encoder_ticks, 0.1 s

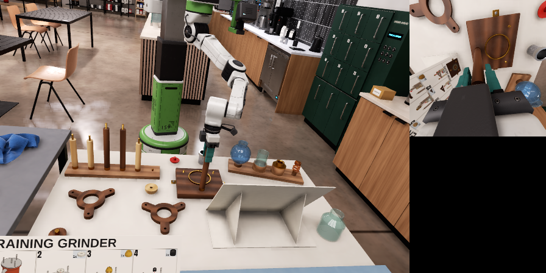R joints -18 72 88 49 -75 -80 69, 934 -128 209, 0 0 -100, -98 20 0, 35. Torso joints 532. Base. Camera 1796 -603 818, -79 41 -47, 39 91 15
1848,2869,3050,2611,1194,1140,2832,35,532,0,0,2048

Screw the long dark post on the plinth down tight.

1847,2857,3021,2614,1222,1125,2516,35,532,0,0,2048
